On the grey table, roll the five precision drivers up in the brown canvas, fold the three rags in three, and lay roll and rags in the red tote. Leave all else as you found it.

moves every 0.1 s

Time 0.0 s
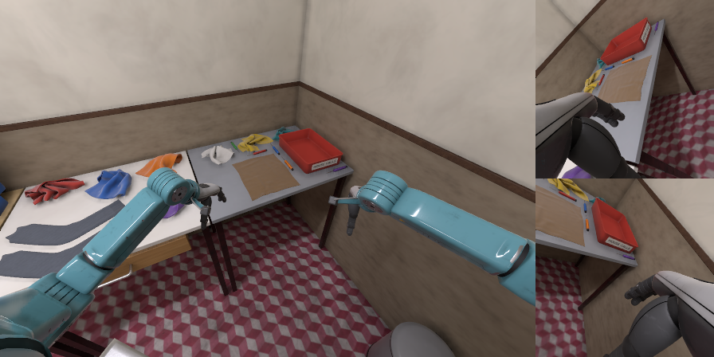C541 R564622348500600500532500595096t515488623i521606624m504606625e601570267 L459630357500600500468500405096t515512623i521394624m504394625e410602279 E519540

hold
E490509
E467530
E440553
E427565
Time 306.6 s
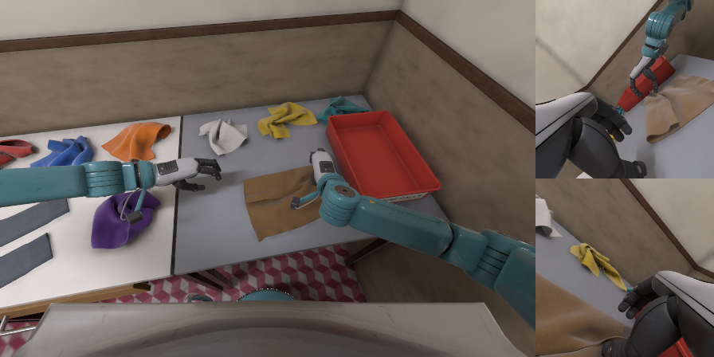C558 R538631338502591542505458591045t515517624i521577625m504577625e603592265 L463620321541588523420547462040t515481624i521426625m504425625e377549265 E500557

R491494508500498500500
R488496510500497500500
R486496512500496500500
R487496511500497500500
R491497506500498500500
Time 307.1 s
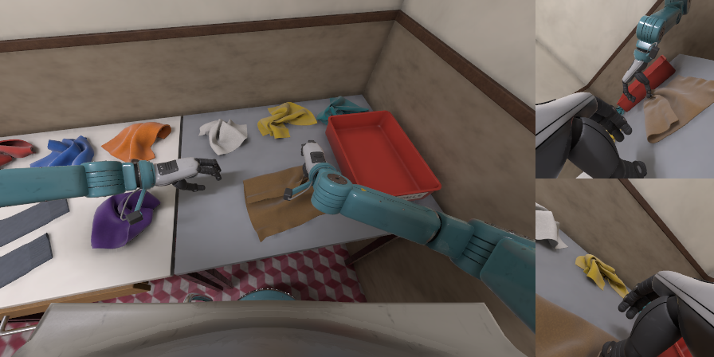C558 R531628344500591542499458591045t515517624i521577625m504577625e598592269 L463620321541588523420547462040t515481624i521426625m504425625e377549265 E500557

R497499502
hold
hold
hold
R498502499500499500500
R497504498500498500500
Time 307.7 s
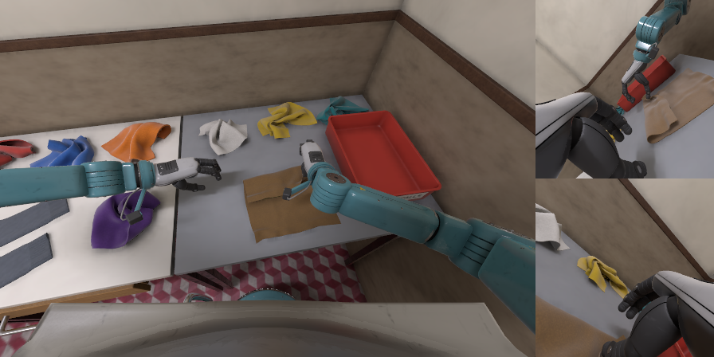C558 R530628344499591542498458591045t515517624i521577625m504577625e598592269 L463620321541588523420547462040t515481624i521426625m504425625e377550265 E500557

R496505498500498500500
R495504498500498500500e500499502
R490502499500496501500
R486501500500495500500
R484500500500495500500
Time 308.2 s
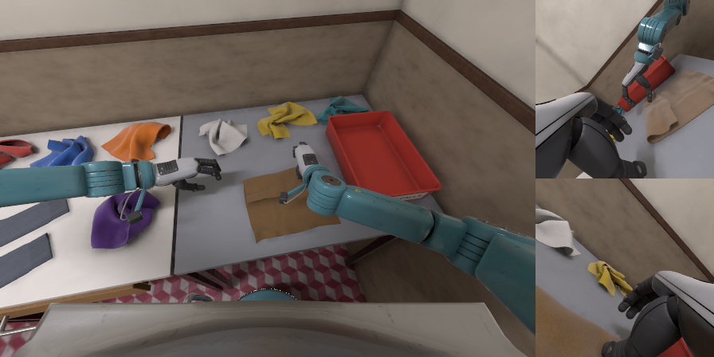C558 R525630343497591542492458590045t515517624i521577625m504577625e597592270 L463620321541588523420547462040t515481624i521426625m504425625e377549265 E500557

R484500501500496500500
R485499502500496500500
R485499502500496500500
R485499502500497500500
R485499502500497500500
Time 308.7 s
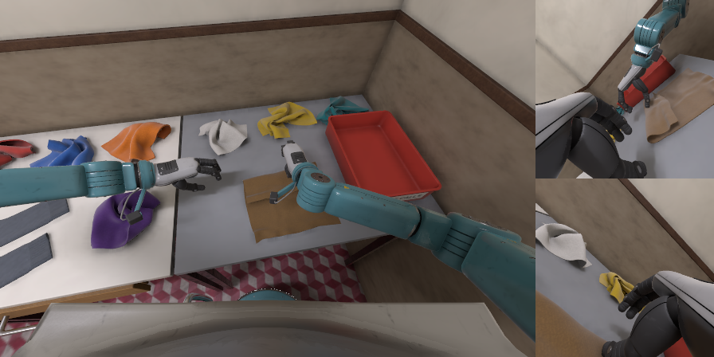C558 R518629344494591542487458590045t515517624i521577625m504577625e592593273 L463620321541588523420547462040t515481624i521426625m504425625e377549265 E500557

R485499503500497500500
R485499503500497500500e491498508
R486499505500497500500
R486499506500497501500
R487499507500497501500
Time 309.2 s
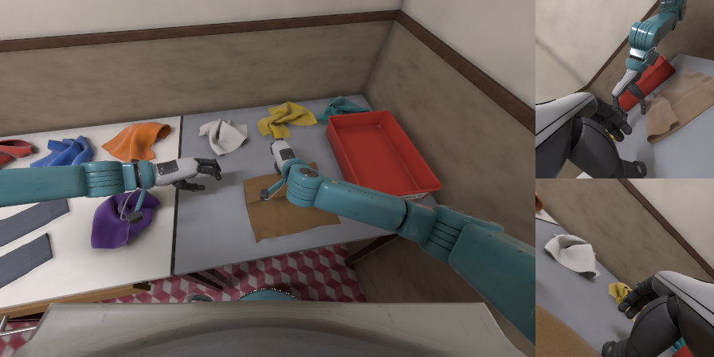C558 R509629346491591541482458589045t515517624i521577625m504577625e587593276 L463620321541588523420547462040t515481624i521426625m504425625e377549265 E500557

R487498507500497500500
R487498506500497500500
R487499506500497500500
R492499504500498500500
hold
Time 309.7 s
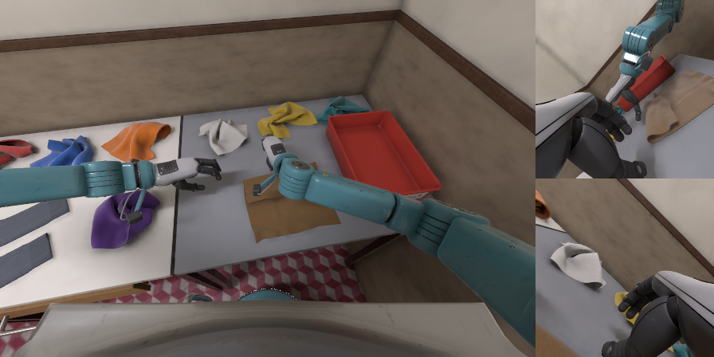C558 R503628349490591541478458588045t515517624i521577625m504577625e582592279 L463620321541588523420547462040t515481624i521426625m504425625e377549265 E500557

hold
R503499498t500501500i500499500 L503501497500499500500t500499500
R507497496501502500500t500502500i500498500m500498500 L505501495500497499500
R512496494501503500500t501504500m500499500 L508502492500496499500t500495500i500503500m500502500
R516495493501504500500t500502500i500498500m500498500e513499495 L509503491500495499500t500499500i500502500
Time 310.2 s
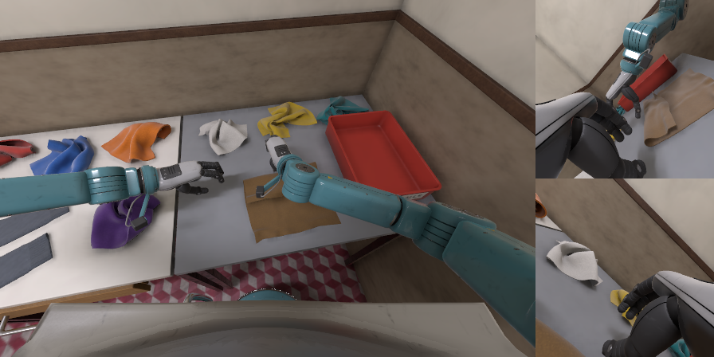C558 R507627347491590542480457588042t515519624i521575625m504576625e584592278 L466621319540588525422547459037t515478624i521427625m504426625e377553263 E500557

R519495492501504500500t500502500i500498500e515499494 L510504490500494499500t500497500m500501500
R520496491501505500500t500505499i500496499m500498499e515500492 L511504489500493498500t500500501m500501500
R520497490501505500500t500502500i500498500m500497500 L511505490501493498500t500497500i500502500
R520497490501504500500t500503500i500498500m500499500 L511505491501493499500t500499500i500501500m500502500
R521499490501504500500t500500501m500499501 L511506492500492499500
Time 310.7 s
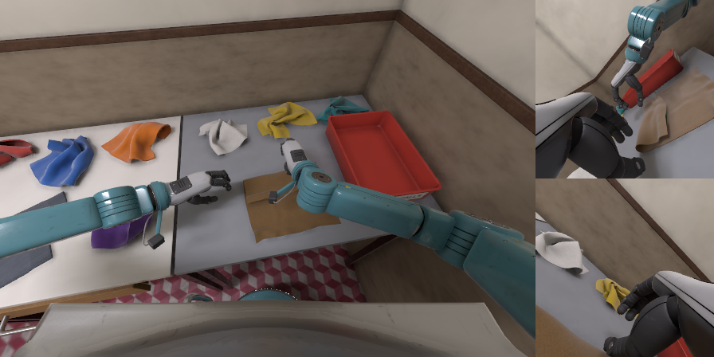C558 R517625343493589544487455588036t515522624i521572625m504573625e592592273 L471623314539587530428549450033t515476624i521429625m504428625e378569251 E500557

R521500490502504500500t500501500 L512506493500492498500i500501500m500502500
R522501489502504500500t500505499i500497500m500498500 L513506494501493498500t500496500i500502500m500501500
R524501488501503500500t500501500i500501500m500499500 L512506495501493499500t500499500m500502500
R525502488501503500500t500504500i500498500m500498500e520495487 L512507496500493499500t500497500
R524502489502503500500t500499500i500499500m500498500e519495488 L512507497500493498500t500501500m500501500
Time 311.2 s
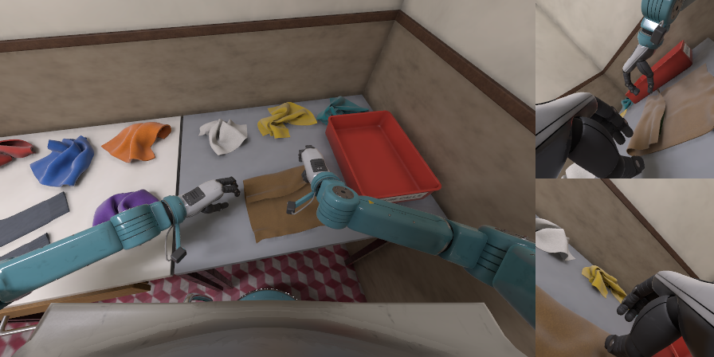C558 R530625336496588547493452588031t515526624i521570625m504572625e602592266 L478627311537586535438551441029t515474624i521431625m504431625e384584242 E500557

R522504489501503500500t500502500i500498500m500499500e517496487 L512507499501492498500
R520504490501503500500t500498500m500498500e514496487 L511508499501492499500
R516505493502502500500t500499500 L511509500501493500500t500501500
R512507495502501500500 L512509500501493500500
R509511496502500500500 L512509500501493499500
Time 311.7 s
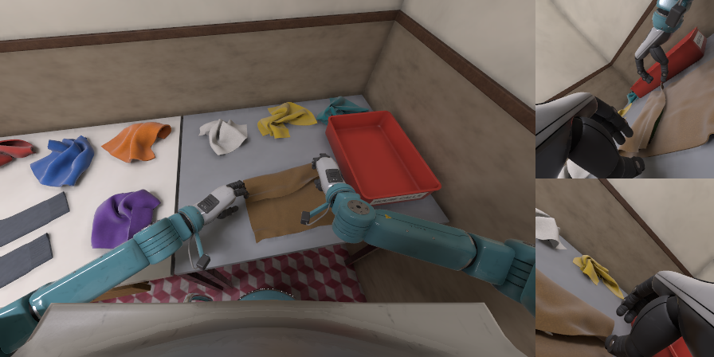C558 R539628332497587550496450586030t515525624i521569625m504569625e609590260 L484631311533585541447553433030t515475624i521431625m504431625e395596233 E500557

R507515498503500500500 L510508500501494499500
R503516499 L508507500501495500500
R501513500502500500500 L506505501501496500500
R500507502 L505503503
R500503505 L505501506
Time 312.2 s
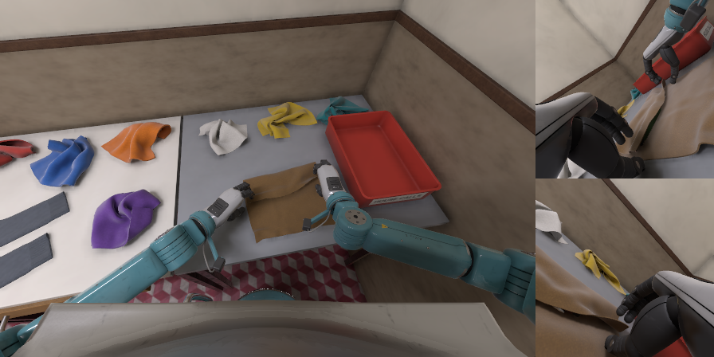C558 R541634332498585553496447585030t515525624i521569625m504569625e609592257 L487634312531584545452554431030t515476624i521431625m504431625e404603228 E500557

R499500508 L506500507
R499500508 L506499507
R500500507 L505500507
R499500507 L504500507
R499500507 L505500507
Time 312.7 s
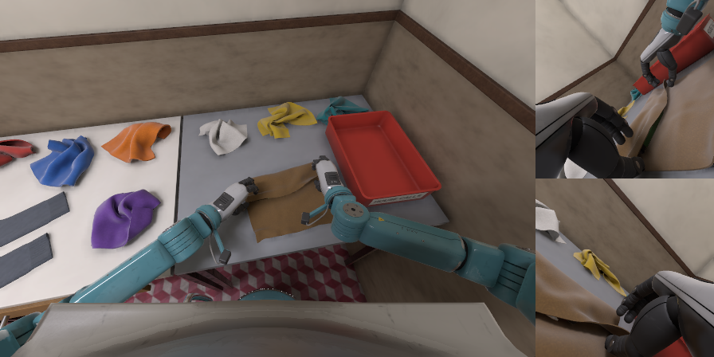C558 R540634336498585553496447585030t515525624i521569625m504569625e608592259 L490634316531584545452554431030t515476624i521431625m504431625e407604232 E500557

R499500507 L505500507
R500500507 L505500507
R500500507 L504500507
Re500498505 L503500504
R500500502
